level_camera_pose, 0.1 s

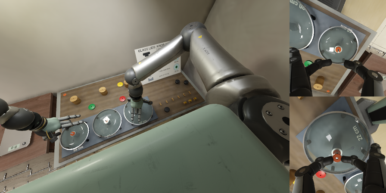R -47 636 281, 0 100 0, -13 0 -99, 17, tips 0 -20 129, 23 89 140, 0 15 130, -23 87 142. L -458 574 110, -1 100 0, -74 0 -68, 27, tips 0 24 129, 23 -100 132, 0 -21 130, -23 -102 129. Base. Camera 730, 0 86 51, 100 0 0
R488659320500600500487500401017t500500500i500500500m500500500r500500500 L385644278499600500426500432027t500500500i500500500m500500500r500500500 B500500500

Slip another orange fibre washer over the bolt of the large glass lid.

R488659320500600500487500401002t500506497m500493496r500503498 L386644278499600500426500432028t500501500i500496496m500501500
